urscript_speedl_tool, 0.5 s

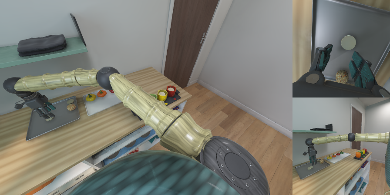R -661 547 397, 2 100 0, -48 1 88, 61. Base. Head -29 45. Camera 1438, 0 71 70, 100 0 0

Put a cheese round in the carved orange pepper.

speedl(in_tool([0.064, 0.021, 0.009, -0.01, 0.00, 0.00]), a=5)
rq_move(117)
set_base([0.000, 0.000, 0.000])
set_head([0.00, 0.00])
